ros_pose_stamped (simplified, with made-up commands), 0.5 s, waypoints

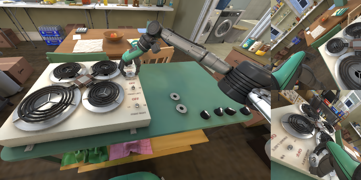R 602 -70 881, 2 -1 -100, 9 100 -1, 45, tips 15 15 125, 24 76 125, 6 75 125, -10 43 56, -22 42 51. L 517 380 1024, 0 0 -100, -100 0 0, 96, tips 15 12 123, 21 -106 124, 4 -106 125, -13 -107 122, -28 -104 102. Base. Head -10 33. Camera 193 -15 1192, 67 -14 -73, -17 -98 4
right_pose: {position: {x: 0.6017, y: -0.0703, z: 0.8813}, orientation: {x: 0.046, y: 0.999, z: -0.006, w: 0.010}}
right_gripper: {position: 0.0450}
right_thumb: {thumb_x: 0.0146, thumb_y: 0.0154, thumb_z: 0.1246}
right_index: {index_x: 0.0241, index_y: 0.0757, index_z: 0.1252}
right_middle: {middle_x: 0.0060, middle_y: 0.0751, middle_z: 0.1254}
right_ring: {ring_x: -0.0101, ring_y: 0.0431, ring_z: 0.0556}
right_little: {little_x: -0.0219, little_y: 0.0418, little_z: 0.0506}
left_pose: {position: {x: 0.5168, y: 0.3799, z: 1.0239}, orientation: {x: 0.707, y: -0.707, z: -0.001, w: 0.001}}
left_gripper: {position: 0.0960}
left_thumb: {thumb_x: 0.0150, thumb_y: 0.0120, thumb_z: 0.1231}
left_index: {index_x: 0.0211, index_y: -0.1057, index_z: 0.1242}
left_middle: {middle_x: 0.0040, middle_y: -0.1062, middle_z: 0.1253}
left_ring: {ring_x: -0.0125, ring_y: -0.1069, ring_z: 0.1215}
left_little: {little_x: -0.0281, little_y: -0.1044, little_z: 0.1022}
base: {forward: 0.0000, left: 0.0000, turn_left: 0.000}
head: {pan: -0.174, tilt: 0.576}

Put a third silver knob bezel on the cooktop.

right_pose: {position: {x: 0.6017, y: -0.0703, z: 0.8814}, orientation: {x: 0.046, y: 0.999, z: -0.006, w: 0.010}}
right_gripper: {position: 0.0595}
right_thumb: {thumb_x: 0.0145, thumb_y: 0.0096, thumb_z: 0.1246}
right_index: {index_x: 0.0241, index_y: 0.0837, index_z: 0.1253}
right_middle: {middle_x: 0.0060, middle_y: 0.0831, middle_z: 0.1254}
right_ring: {ring_x: -0.0100, ring_y: 0.0411, ring_z: 0.0611}
right_little: {little_x: -0.0210, little_y: 0.0398, little_z: 0.0556}
left_pose: {position: {x: 0.5166, y: 0.3800, z: 1.0243}, orientation: {x: 0.707, y: -0.707, z: 0.002, w: -0.002}}
base: {forward: 0.0000, left: -0.0001, turn_left: 0.000}
